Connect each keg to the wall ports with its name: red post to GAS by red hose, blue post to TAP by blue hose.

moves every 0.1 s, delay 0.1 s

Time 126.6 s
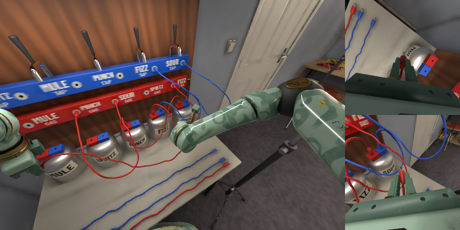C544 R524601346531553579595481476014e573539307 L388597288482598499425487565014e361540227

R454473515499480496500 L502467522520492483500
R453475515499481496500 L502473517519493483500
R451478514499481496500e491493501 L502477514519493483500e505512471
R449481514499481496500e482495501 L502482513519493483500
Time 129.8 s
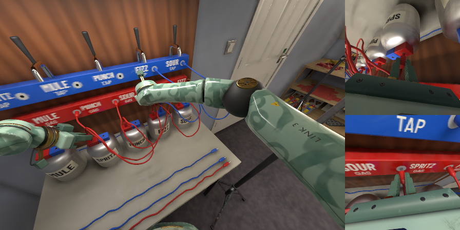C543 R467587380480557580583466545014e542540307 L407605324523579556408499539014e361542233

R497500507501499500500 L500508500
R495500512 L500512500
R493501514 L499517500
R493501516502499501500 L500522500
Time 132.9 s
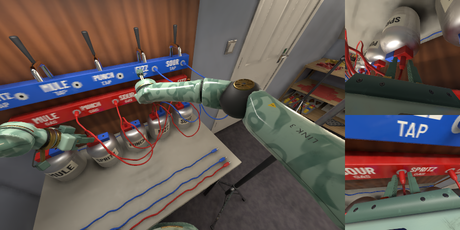C544 R466587382480557580582466545027e541540306 L408608324524580555408500539027e361542234

R500499498 L499498499
R503494490 L496490494501500500500
R505487480 L493481489
R507480471499501500500 L490477484
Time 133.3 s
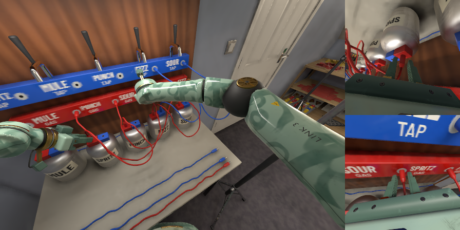C544 R466586380480557580582466545027e542539306 L407605322524580555408500539027e361542231

R508476465498502500500 L486477480
R510471459497504501500 L476478475
R512468453496505501500 L468477470
R516468450495506501500 L469469466498501501500e510508456
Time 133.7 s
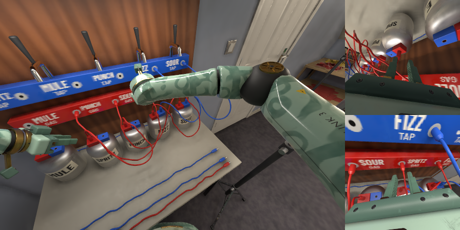C544 R470575365482558579584468543027e550531307 L399596313524580556408500539027e362543217

R521474451493509502500 L476460464497502502500
R529488459489514503500 L483454465497502503500
R535502467485518504500 L487456467494503504500
R537509472483520505500 L495470475489507508500
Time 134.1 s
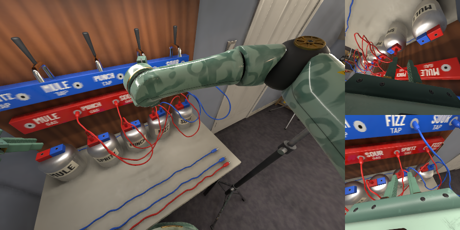C543 R480567347490567574591477533027e557520307 L389580299523582553409499541027e366546201

R537511475483521505500 L502487484484511512500
R537513475483521505500 L508500492482513513500
R536512475483521505500 L509507496481513514500
R536512474483521505500 L510511496481512514500
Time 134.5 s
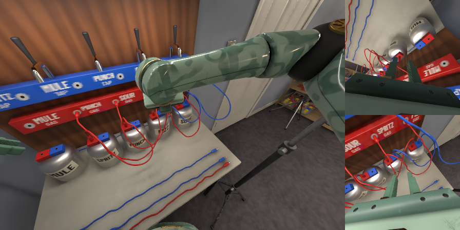C544 R495572336503582558599490510027e564515305 L390575292515594531417495556027e364540206

R537512474484521504500 L509515494482511515500
R538515475485521504500 L507521491482511516500
R539519478487522504500 L504527488482510516500
R541528486492524502500 L501534484483509517500
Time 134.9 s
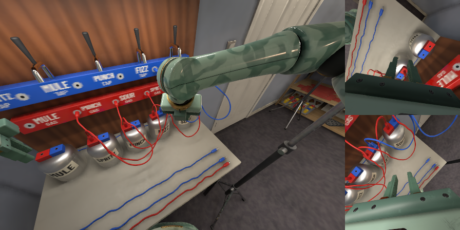C544 R510577326510592537598496482027e574512302 L393582290496600504429495570027e361537223

R543537494497525498500 L499541481483508518500
R541544504503524495500 L498547478484507519500
R537547512509521492500 L497551476484507520500
R534548517512519489500 L496553474484506520500
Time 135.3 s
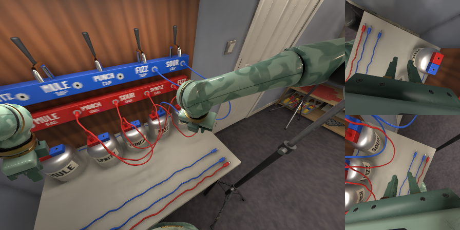C544 R527594325524592531587494450027e582515302 L392600281470594482438495579027e361540236

R532548519513518488500 L496553473485506520494
R532548520514517488500 L499551471486506518500
R532548519515517489494e482539510 L505548468488505516500
R530548514515516489500e491556507 L512542464490504513500e517531531
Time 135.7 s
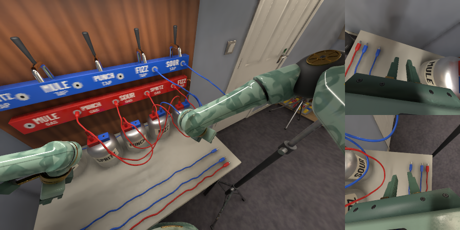C544 R541614333548579538570492429027e574525306 L391622269444576467447498585021e365552250

R527550506514515490500e498568502 L518538460492503510500e520530530
R522549495512513491500e497564497 L522532460495502507500e522527528
R516544487509510493500e495555493 L522527462496502505500
R509532486506506495500e495538493 L516519472497501503500
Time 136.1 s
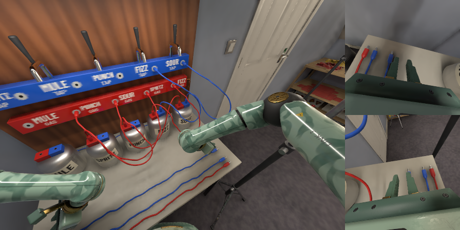C544 R551634334566565538552498415021e572549307 L399636253432563463451499587021e373564262

R505521489504504497500e498526494 L511512481498500502500
R503511494e501517495 L506507490
R501505497e503511496 L503503495
Re502505498
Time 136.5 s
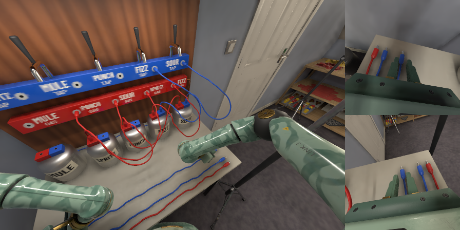C544 R553642330570560538547500412021e571562304 L403641246430560462452499588021e379572267

hold
hold
hold
R501501500 L500501500
R503509503 L497509499
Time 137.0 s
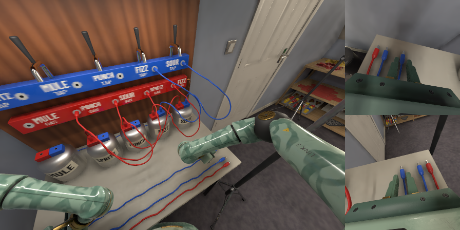C544 R553642330570561538548500412021e572563304 L403641246430560462452500588021e379572266

R506516506500499500500 L493517498
R508519507500498500500 L489519496
R510517507 L488516496500499500500
R511513506 L488512495
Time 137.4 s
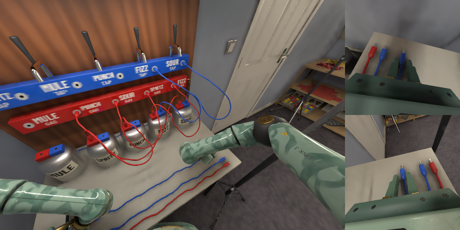C544 R555648332570560538549500413021e572567302 L400647245430560462452500588021e379574263

R510507506 L490508494
R506504504 L494504495
hold
R503502501500500500479 L498501499500500500479
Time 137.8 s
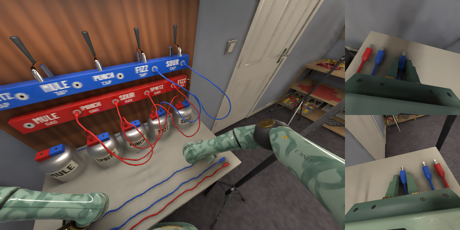C543 R559651335570560539549500413021e574569302 L396651244430560461451500587021e377575260

hold
hold
R502502500500500500500
hold
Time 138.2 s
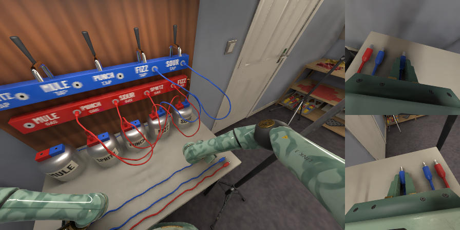C543 R559651335569560540549500413014e574569301 L396651243431560461451500587015e377575259

hold
R499496501502498500500 L496492508501500499500
R495490502504495500500e506499499 L493482516503499498500
R489482503507492501500e509499498 L490470525505496496500
R485477503509490501500e507496500 L490461531506495495500
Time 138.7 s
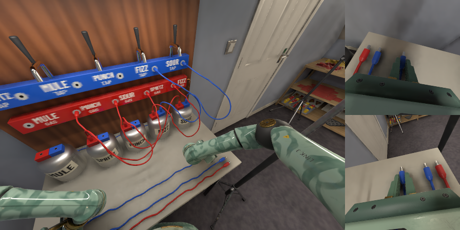C544 R558650335568559543552502415014e575569301 L395647246432562461450499587014e374571258

R482472505511488501500 L495455536508494494500
R479469506512486501500 L504453538510493493500
R478466506513485501500 L516453538512491491500
R478466505513485501500 L526454536513490490500
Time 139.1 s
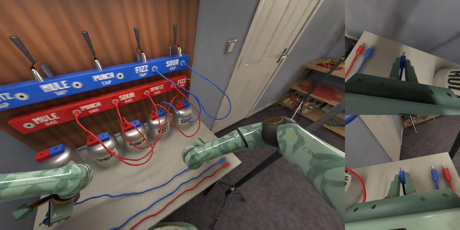C544 R551639337558553562566515426014e578565302 L393630261442573464443495582014e367557254

R478466505513485502500 L531456535513490489500
R478466505513485502500 L533457535513490489500
R478466505513485501500 L534456536513489488500
R478466505513486501500e498485505 L535455535514489488500
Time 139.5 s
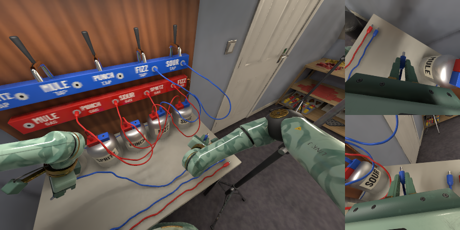C544 R541624339541541582579529446014e579560303 L405612276459587472430490571014e367548257

R477465504513485501500e499487504 L535455536514489488500
R477465503512485502500e505490501 L535456536514489488500
R481463500507486503500 L536457536515488489500
R486464497500487504500e513472500 L538458537517486490500
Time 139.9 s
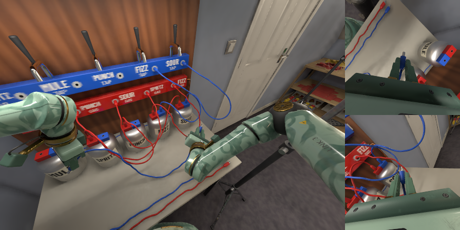C544 R532610341521525594587538470014e579555305 L419593291477596485418489557014e369540263

R495473494492492503500e519471498 L538464535518484491500
R504484492485498503500 L537471533518482492500
R509491490481501502500 L535478530518481494500
R509493489480501502500 L532484527518480496500
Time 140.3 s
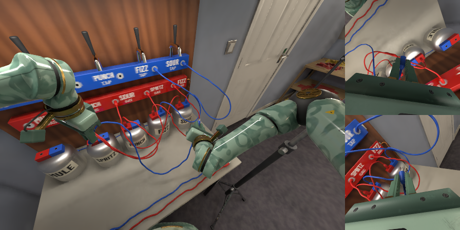C544 R529599339509534593588540477014e586543304 L434579306490599506407488534014e375533273

R509493489480501502500 L531488524517479497500e521492525
R510492488480501502500 L530490523517479497500
R510492488480502502500 L530491523517479498500
R510492488481502503500 L530490523517479498500
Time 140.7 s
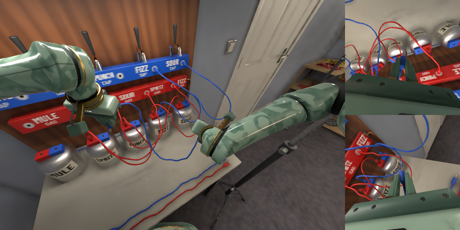C544 R533596335509560580587534465014e594532300 L447573317489596527401488502014e384529283

R509492488481501503500 L529490522517479498500
R509492488480501502500 L527494523517480498500
R509491488480501502500 L517509529515482499500
R509491488481502502500 L505526534512485499500e519521516
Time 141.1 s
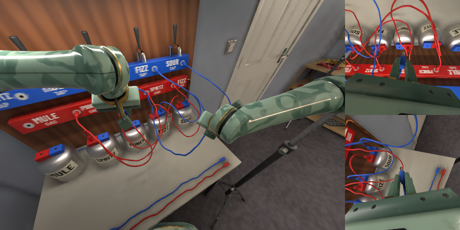C544 R537592330508580560585526454014e602525295 L458570327480587544405493470014e398521293

R509491488481502502500 L493541536508490499500e503538510
R509491489481501502500 L485548535505495499500e496545504
R507491489483501502500 L482548531504497500500e491545499
R507493490485501501500 L483545528503498500500e492539497
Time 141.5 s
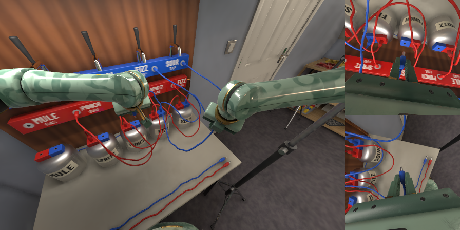C544 R541589325506593536584515447014e607521290 L457584341473582551411498455014e402533297

R505494493489501500500 L487535521503499500500e496529497
R503496496493501501500 L491523514502499500500
R502498497 L495513507
R502499498498500500500 L498506503
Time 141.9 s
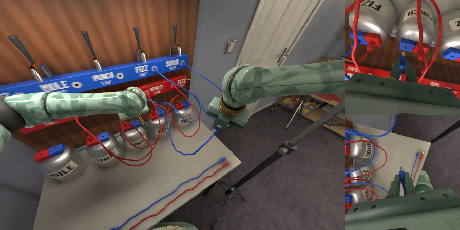C544 R543586322505598520583507444014e609519288 L452599350471580553412500452015e401545296

L499502500
hold
hold
hold
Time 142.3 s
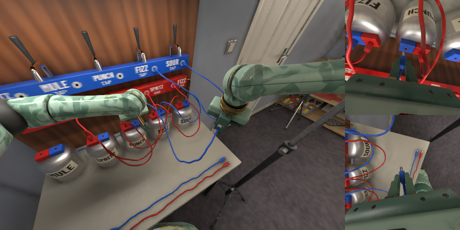C544 R544586322505598518583506444014e609519288 L451600351471580553412500452015e401546296

hold
hold
hold
L498502499
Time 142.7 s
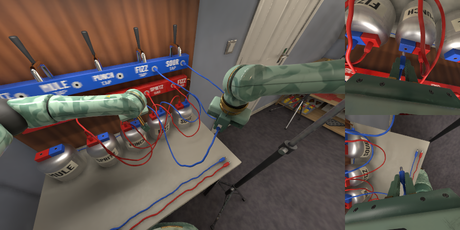C544 R544586322505598518583506444014e609519288 L451601351471580553412500452014e401546296

L497503499
L498504499
L499504499
L500506499
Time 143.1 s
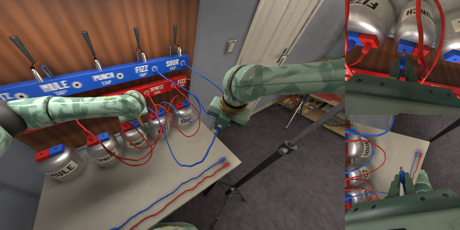C544 R544586322505598518583506444014e609519288 L450602351471580553412500452014e400547296

L500507499
L500508499
L500507499
L500505500
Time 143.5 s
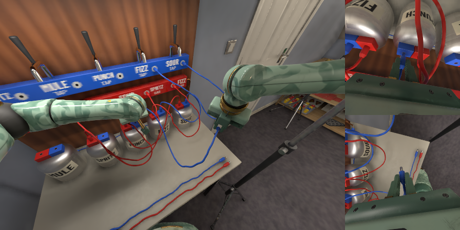C544 R544586322505598518583506444014e609519288 L450605351471580553412500452014e400548296

hold
hold
L500509500
L500515500
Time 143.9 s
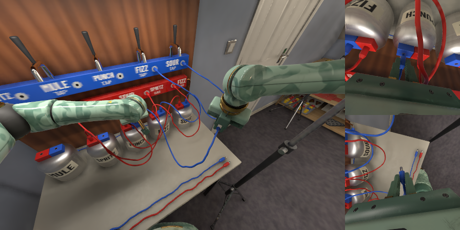C543 R544586322505598518583506444014e609519288 L450606351471580553412500452014e400549296

L500517500
L500520500
L500517500
L499517500
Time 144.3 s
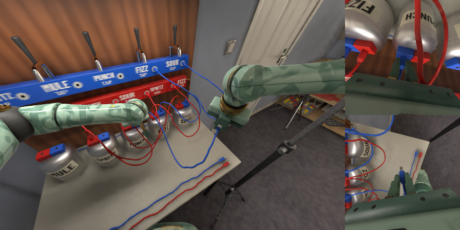C543 R544586322505598518583507444014e609519289 L450608352470578555412500452015e401551297

hold
hold
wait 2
R499500502 L499509500
L499504500
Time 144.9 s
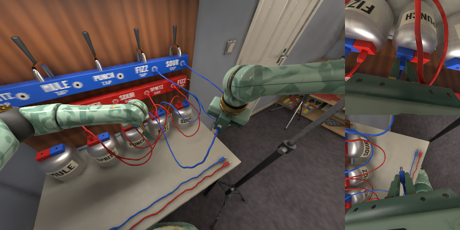C543 R544586322505598518583507444014e609519289 L450608352469578555412500452015e401552297

L500501500
L500499500
L500498500
hold
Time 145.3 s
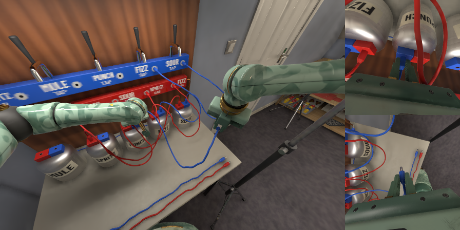C544 R544586322505598518583506444014e609519288 L450608351471580553412499452015e401551296

hold
L500498500500500500513
hold
hold
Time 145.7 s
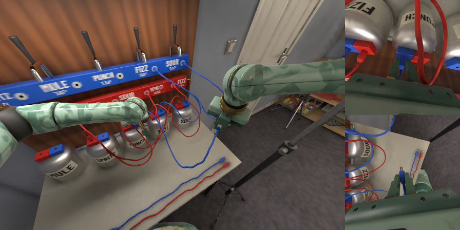C544 R544586322505598518583506444014e609519288 L450608351471580553412499452028e401551296

hold
L500499499
L502492494
L505483488
L504478482
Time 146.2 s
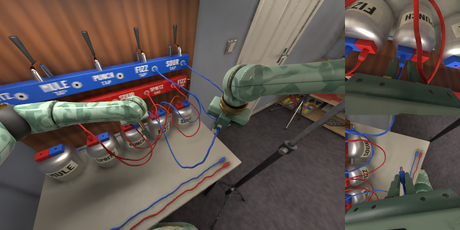C544 R544586322505598518583506444014e609519288 L451606349471580553412500452028e401550296

L501475478
L495474473
L490473470500500501500
L497467466500501502500
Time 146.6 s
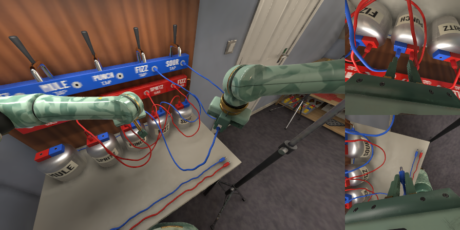C544 R544586322505598518583506444014e609519288 L450595340471580553412500452028e398543295

L508459463500502503500
L515453461500503504500
L516452461499505504500e517440498
L507463468495510505500e504452490
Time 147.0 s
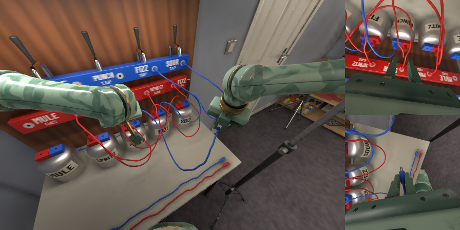C544 R544586322505598518583506444014e609519288 L454578325471578555410497456028e398528294

L497478477490517505500e487479484
L489493486486521505500e473508484
R498499501 L484501493485523505500
R491496503502498501500 L483506496486523505500
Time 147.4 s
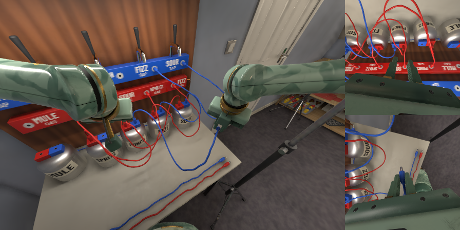C544 R544586322505598518583506444014e609519288 L452570317479584550403487481028e394517289

R481491507505494501500 L483507496486522504500
R467485512509491502500 L483506496486522504500
R456481517512488503500 L482506496486523504500
R449479519513486504500 L482506496486523505500
